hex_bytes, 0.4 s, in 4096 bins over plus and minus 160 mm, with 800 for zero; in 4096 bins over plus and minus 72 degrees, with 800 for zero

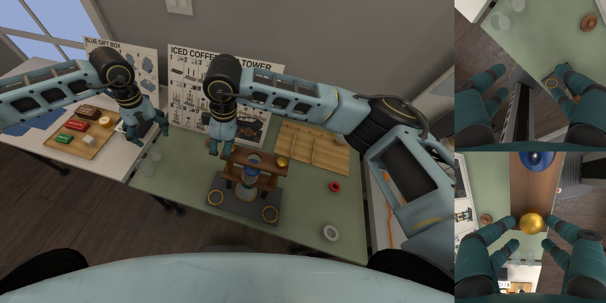R -9 431 284, -1 100 -2, -20 -2 -98, 37, tips 18 -26 131, 19 27 131, -19 24 130, -19 -24 131. L -238 445 341, 0 100 0, 87 0 50, 62, tips 19 39 131, 19 -39 131, -19 -39 131, -19 39 131. Base. Head 0 58. Camera 1497, 0 85 53, 100 0 0

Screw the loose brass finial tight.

8418BA7F57F281126BADD800800800800800800800800800800800800800800800800800800706800800800800800800800800800800800800800800800800800
